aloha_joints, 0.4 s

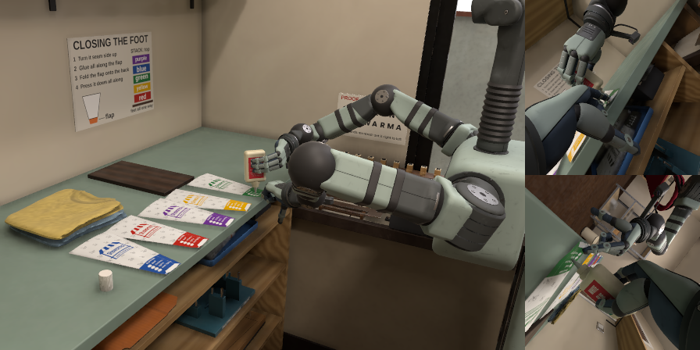R joints 114 19 17 69 -64 -24 -130, 623 -36 880, 73 63 -26, -66 76 1, 23, tips 12 18 105, 18 54 106, 3 53 106, -11 53 103. L joints 111 27 54 114 8 42 -58, 554 -11 788, 44 -26 -86, -73 45 -51, 61, tips 12 10 103, 13 -89 104, 5 -37 63, -9 -34 55. Torso joints 533. Base. Camera 78 1109 1331, 39 -85 -35, -90 -43 4
[1.931, 0.478, 0.943, 1.987, 0.134, 0.736, -1.006, 0.75, 0.012, 0.010, 0.103, 0.013, -0.089, 0.104, 0.005, -0.037, 0.063, -0.009, -0.034, 0.055, 1.998, 0.333, 0.294, 1.212, -1.111, -0.412, -2.276, 0.29, 0.012, 0.018, 0.105, 0.018, 0.054, 0.106, 0.003, 0.053, 0.106, -0.011, 0.053, 0.103, 0.533, 0.000, 0.000, 0.000]

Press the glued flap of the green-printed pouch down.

[1.912, 0.466, 0.931, 1.977, 0.108, 0.746, -1.023, 0.74, 0.013, 0.010, 0.104, 0.013, -0.089, 0.104, 0.005, -0.037, 0.063, -0.009, -0.033, 0.056, 1.994, 0.333, 0.294, 1.209, -1.110, -0.414, -2.275, 0.10, 0.014, 0.033, 0.102, 0.017, 0.046, 0.103, 0.004, 0.048, 0.104, -0.011, 0.051, 0.102, 0.533, 0.000, 0.000, 0.000]
